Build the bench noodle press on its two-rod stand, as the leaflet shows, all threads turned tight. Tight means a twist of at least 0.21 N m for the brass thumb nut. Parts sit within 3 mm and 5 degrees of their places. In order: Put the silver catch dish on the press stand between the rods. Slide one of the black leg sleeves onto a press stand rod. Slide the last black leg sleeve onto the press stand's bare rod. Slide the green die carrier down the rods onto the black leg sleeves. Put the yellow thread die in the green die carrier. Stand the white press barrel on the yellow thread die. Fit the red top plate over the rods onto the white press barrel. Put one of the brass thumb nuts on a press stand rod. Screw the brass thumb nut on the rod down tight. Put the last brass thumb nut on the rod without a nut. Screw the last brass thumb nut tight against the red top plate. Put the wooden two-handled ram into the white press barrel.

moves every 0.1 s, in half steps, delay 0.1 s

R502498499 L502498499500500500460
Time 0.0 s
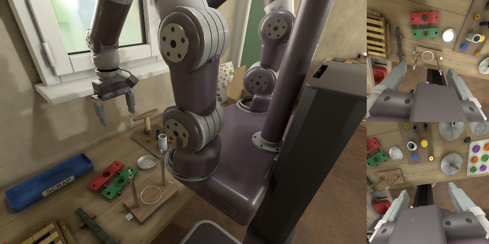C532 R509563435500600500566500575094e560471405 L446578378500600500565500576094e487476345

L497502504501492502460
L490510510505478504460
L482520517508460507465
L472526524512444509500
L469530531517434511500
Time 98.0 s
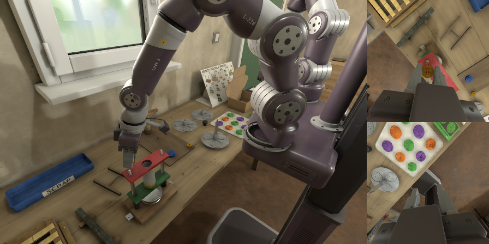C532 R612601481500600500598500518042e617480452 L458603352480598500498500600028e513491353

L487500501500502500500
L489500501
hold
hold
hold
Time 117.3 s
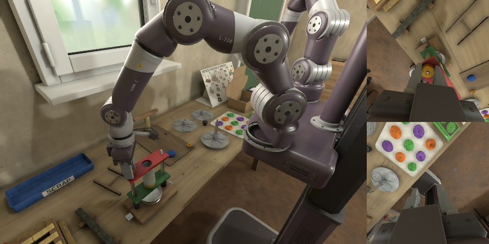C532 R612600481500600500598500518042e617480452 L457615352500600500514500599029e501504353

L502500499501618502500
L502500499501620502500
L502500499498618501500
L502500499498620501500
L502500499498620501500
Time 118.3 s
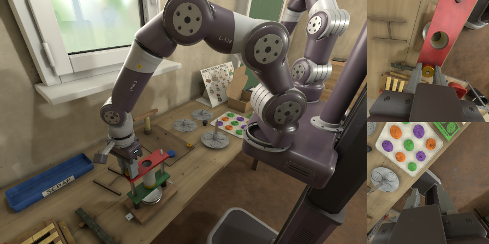C532 R612600481500600500598500518042e617480452 L457615352500600500571500429029e501504353

L503500501500570500500
hold
hold
hold
L503500501500450500510
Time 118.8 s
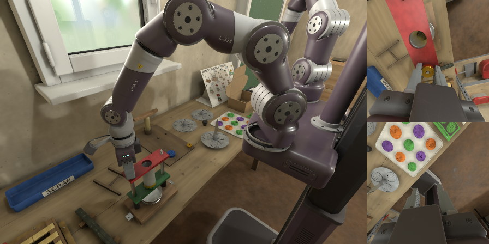C532 R612600481500600500598500518042e617480452 L457615352500600500535500406029e501504353

L503500501502402499500
L502498499502382499500
L502496499500380500500
L502498499500382500500
L502498499500382500500
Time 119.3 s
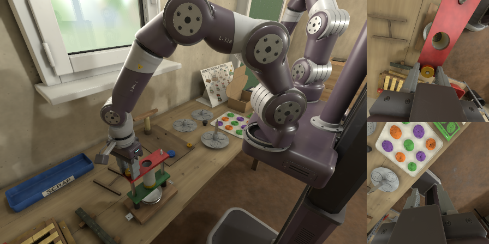C532 R612600481500600500598500518042e617480452 L457615352500600500592500460039e501504353

L502498499500382500500
L502498499500382500500
L503498501500382500500
L503498501500380500500
L502498499502382499500
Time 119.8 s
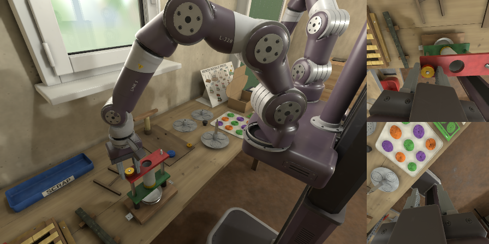C532 R612600481500600500598500518042e617480452 L457615352500600500577500564039e501504353

L502498499502380499500
L502498499500382500500
L502498499500380500500
L503498501502382499500
L503498501502382499500
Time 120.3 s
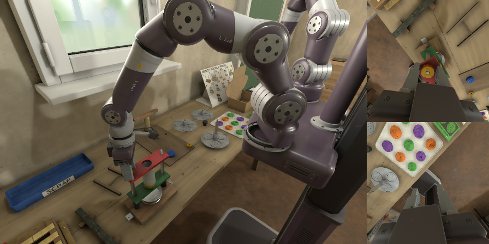C532 R612600481500600500598500518042e617480452 L457615352500600500478500597039e501504353

L502498499500382500500
L502498499500380500500
L502498499500382500500
L502498499500382500500
L500498500500382500500
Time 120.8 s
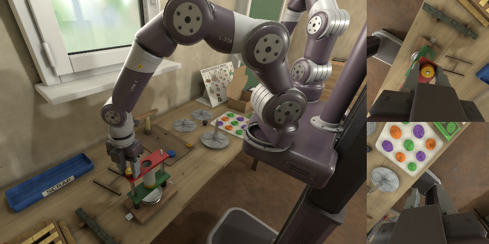C532 R612600481500600500598500518042e617480452 L457615352500600500403500523039e501504353

L502498499500380500500
L502498499500382500500
L503498501501382502500
L503498501500382500500
L502498499500390500500
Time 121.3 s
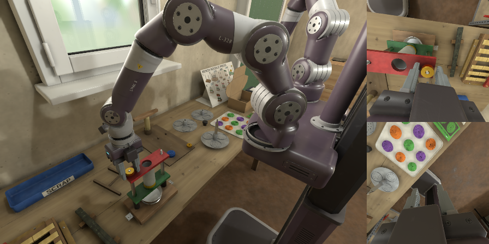C532 R612600481500600500598500518042e617480452 L457615352500600500444500417039e501504353

L502500499500430500500
hold
hold
hold
L502498499500550500461
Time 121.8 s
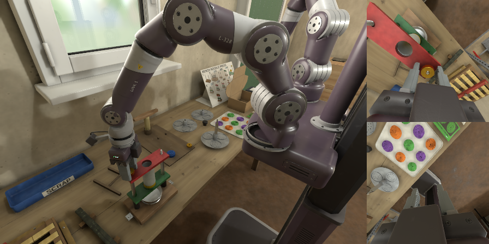C532 R612600481500600500598500518042e617480452 L457615352500600500483500401039e501504353

L502498499500598500500
L502498499500616500500
L502498499501620502500
Re499500498 L502498499501620502500e496494500
L502498499498618501500
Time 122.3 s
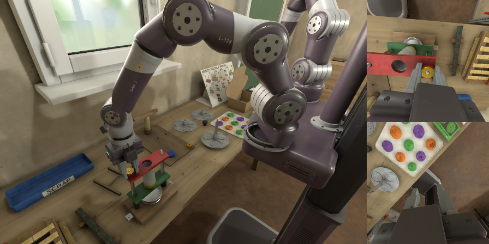C532 R612600481500600500598500518042e617480452 L457615352500600501412500452029e501503352

L502498499498618501500
L502498499499618503500
L502498499501618502500
L502498499501620502500
L503498501501620502500
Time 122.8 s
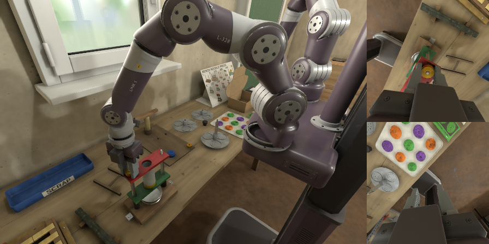C532 R612600481500600500598500518042e617480452 L457615352500600500418500557029e500503353

L503498501501620502500
L502498499501618502500
L502498499501618502500
L502498499501618502500
L502498499501620502500
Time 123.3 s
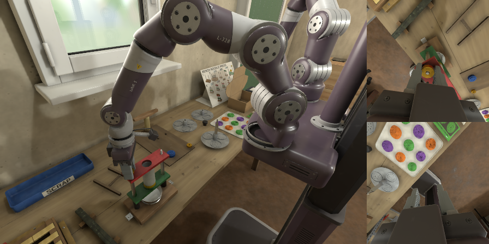C532 R612600481500600500598500518042e617480452 L457616352500600500503500600029e500503353

L502498499500618500500
L502498499500618500500
L502498499501618502500
L502498499501618502500
L502498499498620501500
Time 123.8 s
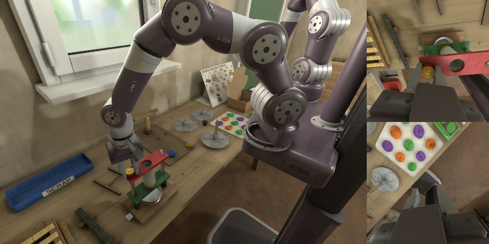C532 R612600481500600500598500518042e617480452 L457616352500600501591499541029e500503353

L502498499498620501500
L502498499499618503500
L502498499501618502500
L502498499501618502500
L502498499501612502500
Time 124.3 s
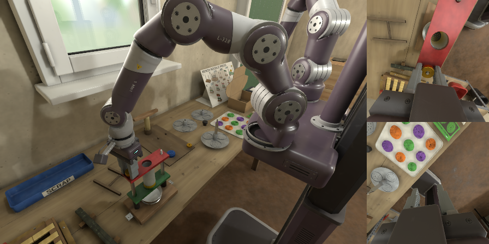C532 R612600481500600500598500518042e617480452 L457616352501600500578500437029e500504353

L502498499501570502500
L502498499501524502500
hold
hold
L502498499501454502510
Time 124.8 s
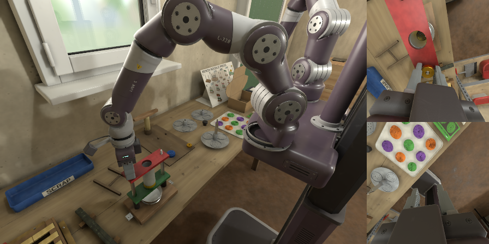C532 R612600481500600500598500518042e617480452 L457616352500600500535500406029e500504353

L502498499501410502500
L502498499501392502500
L503498501500390500500
L503498501502392499500
L500498500502392499500
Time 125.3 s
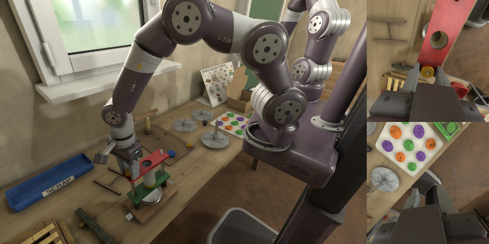C532 R612600481500600500598500518042e617480452 L457616352500600500589500454039e501503353

L502498499500392500500
L502498499500392500500
L503498501500392500500
L502498499500392500500
L502498499500390500500
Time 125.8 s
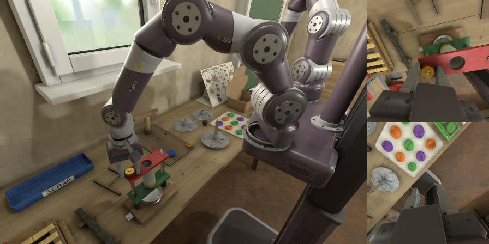C532 R612600481500600500598500518042e617480452 L457616352500600500580500559039e501503353

L502498499502392499500
L503498501502392499500
L502498499500392500500
L502498499500390500500
L503498501500390500500
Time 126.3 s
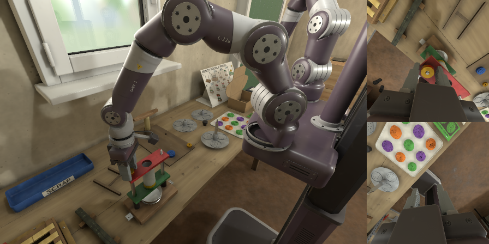C532 R612600481500600500598500518042e617480452 L457616352500600500503500600039e501504353

L503498501500392500500
L502498499502398499500
L502498499502434499500
hold
hold
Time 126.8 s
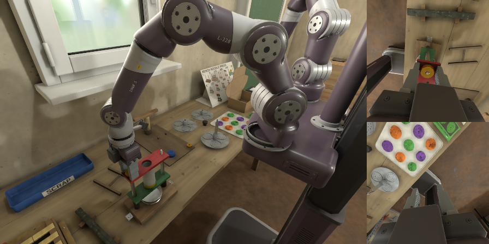C532 R612600481500600500598500518042e617480452 L457616352501600500424500565039e500504353

hold
L502498499499546503461
L502498499499592503500
L503498501500610500500
L503498501500610500500
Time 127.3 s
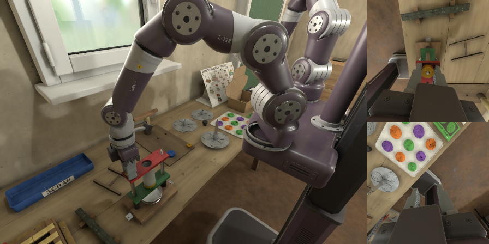C532 R612600481500600500598500518042e617480452 L457616352500600500458500591029e501504353

L502498499500610500500
L502498499500612500500
L502498499498612501500
L502498499498610501500
L502498499500610500500
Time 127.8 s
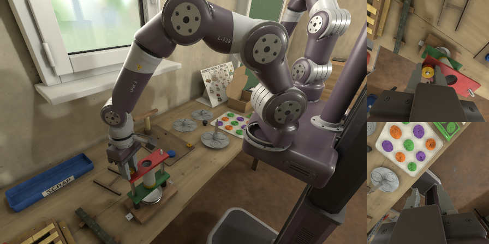C532 R612600481500600500598500518042e617480452 L457616352500600500548500588028e500504353

L502498499501612502500
L502498499499612503500
L502498499499612503500
L502498499498612501500
L502498499499602503500
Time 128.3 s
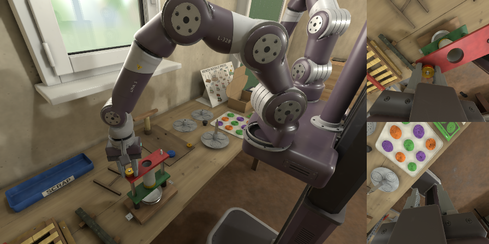C532 R612600481500600500598500518042e618480452 L457616352501600500600500494028e500504353

L502498499501564502500
L502498499500524500500
hold
hold
L502498499501544502500
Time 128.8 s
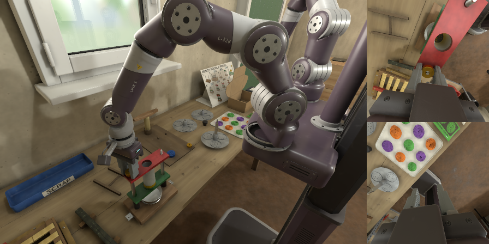C532 R612600481500600500598500518042e617480452 L457616352500600500590500456028e500504353

L502498499501582502500
L502498499500564500500
hold
hold
hold
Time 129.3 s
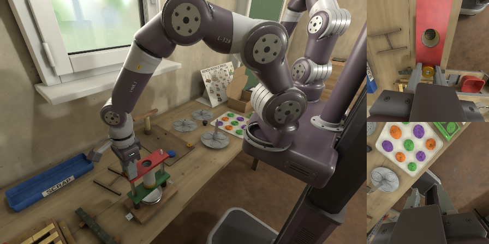C532 R612600481500600500598500518042e617480452 L457616352501600500567500425029e500504353

L503498501501502502513
hold
hold
hold
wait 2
L503480501500500500508
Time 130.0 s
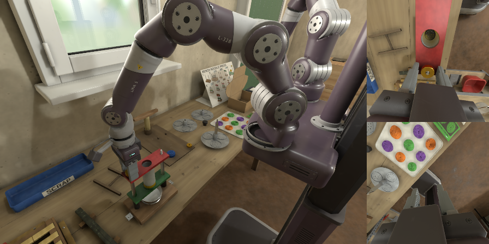C532 R612600481500600500598500518042e617480452 L457616352500600501566501425042e501504353

L506460506498498501500
L518448527497486499500
L531446551499472498500
L544450569500462500500
L550458580500458500500
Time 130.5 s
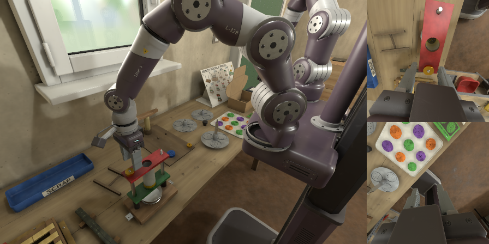C532 R612600481500600500598500518042e617480452 L461605360500600499576500435050e509494358

L551480586502458499500
L552502588502458499500
L550526584502458499500
L548542581502460499500
L547552579502462499500
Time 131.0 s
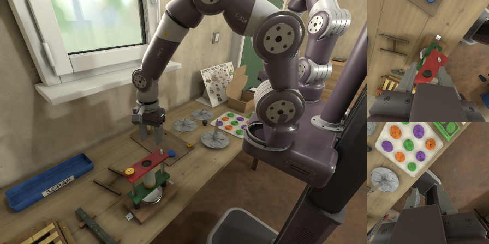C532 R612600481500600500598500518042e617480451 L474605382499600499595500468050e515493370

L547554579502462499500
L548554576502464499500
L548554576502464499500
L546554577503464501500
L546554577503462501500
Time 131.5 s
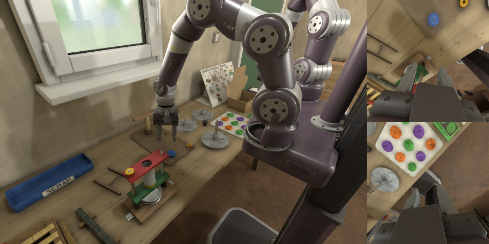C532 R612600481500600500598500518042e617480451 L486619403500600498600500502050e515502386

L548554576503462501500
L549554578503462498500
L547554579503462498500
L546554577503460501500
L548554576503460501500
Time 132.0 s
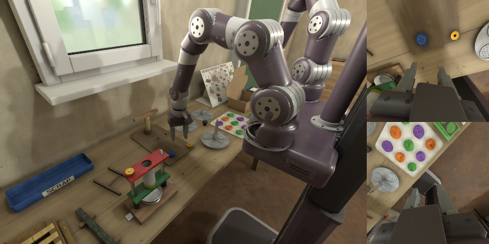C532 R612601481500600500598500518042e617480451 L498634424500600499593500537050e519515403

L547554575502460499500
L543550572502460499500
L539548565502462499500
L525544541503476501500
L512538516503490501500
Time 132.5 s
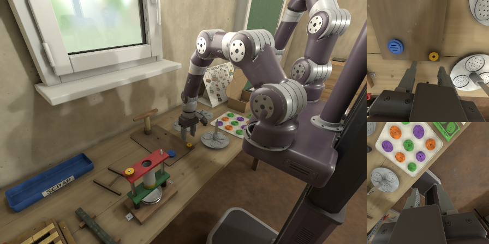C532 R612601481500600500598500518042e618480451 L509647443500600498575501566050e525529416

L505522504
hold
hold
hold
hold
hold
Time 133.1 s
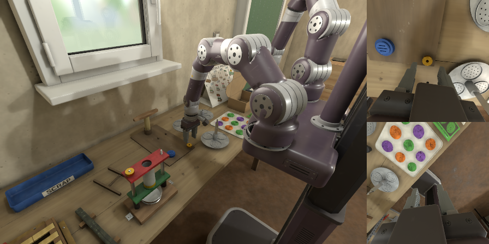C532 R612601481500600500598500518042e618480451 L510651444500600499573500568050e525532416

L498500497
hold
hold
hold
L499512498
L499528498
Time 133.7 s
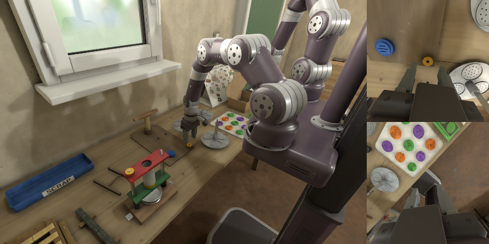C532 R612601481500600500598500518042e618480451 L510653444500600500573500568050e525533417

L499540498502500499500
L499540498
L501536497
L501526497
L501514497
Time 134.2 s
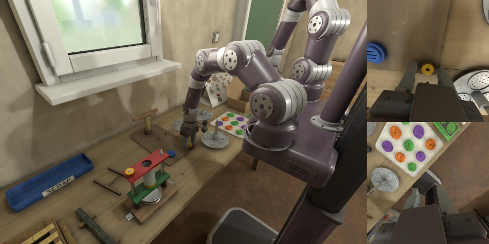C532 R612601481500600500598500518042e618480451 L510663444500600500573500568050e524542418

hold
hold
hold
L499498498500500500460
L499498498500500500460
L501498497500500500460
